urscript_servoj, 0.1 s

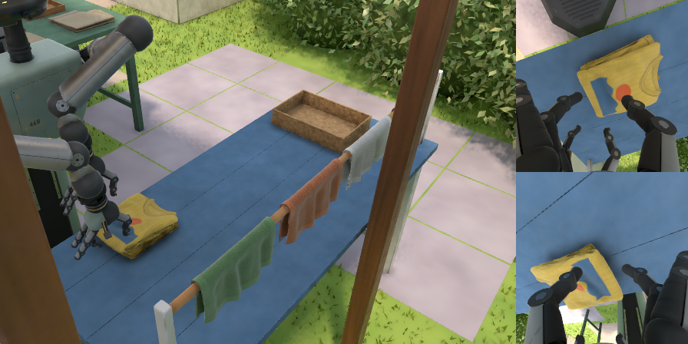R joints 116 29 -122 105 -57 22 -81, 514 -107 901, -4 18 -98, -39 -91 -15, 60, tips 0 -39 145, 23 103 129, 0 38 147, -23 100 131. L joints 126 -3 -110 113 -64 23 91, 392 -46 945, 9 10 -99, 38 92 13, 59, tips 0 39 145, 23 -103 129, 0 -37 147, -23 -102 129. Torso joints 666. Base. Camera 1424 -649 1908, -47 64 -61, 79 61 3
servoj([2.0168, 0.5085, -2.1279, 1.8317, -0.9876, 0.3796, -1.4129]) # right
rq_move(135) # right
set_thumb([0.000, -0.039, 0.145]) # right
set_index([0.023, 0.103, 0.129]) # right
set_middle([0.000, 0.038, 0.147]) # right
set_ring([-0.023, 0.100, 0.131]) # right
servoj([2.1934, -0.0563, -1.9137, 1.9635, -1.1232, 0.3950, 1.5919]) # left
rq_move(136) # left
set_thumb([0.000, 0.039, 0.145]) # left
set_index([0.023, -0.103, 0.129]) # left
set_middle([0.000, -0.037, 0.147]) # left
set_ring([-0.023, -0.102, 0.129]) # left
set_torso([0.666])
set_base([0.000, 0.000, 0.0000])

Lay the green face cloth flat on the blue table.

servoj([2.0415, 0.5109, -2.1027, 1.8427, -1.0333, 0.3874, -1.2847]) # right
rq_move(133) # right
set_thumb([0.000, -0.040, 0.145]) # right
set_index([0.023, 0.102, 0.130]) # right
set_ring([-0.023, 0.103, 0.129]) # right
servoj([2.2515, 0.0416, -1.9288, 2.0466, -1.0975, 0.4133, 1.4527]) # left
rq_move(134) # left
set_thumb([0.000, 0.040, 0.145]) # left
set_middle([0.000, -0.038, 0.147]) # left
set_base([0.000, 0.000, -0.0001])
